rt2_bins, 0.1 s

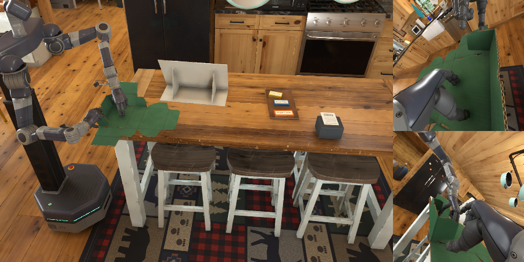R 422 -138 82, 21 71 -67, 18 65 74, 53, tips 15 0 125, 15 93 125, 6 43 74, -10 40 66, -21 39 59. L 477 30 17, 1 0 -100, -56 83 -1, 72, tips 14 -3 124, 24 -90 125, 6 -90 125, -10 -40 66, -22 -39 60. Base. Camera 1146 -1553 1170, -10 78 -62, 99 11 -2

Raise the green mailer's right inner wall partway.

0 122 115 123 130 127 107 115 128 128 128 128 128 128 128 128 128 128 128 128 128 128 128 128 128 128 128 128 128 65 128 128 128 128 128 128 128 128 128 128 128 128 128 128 128 128 128 128
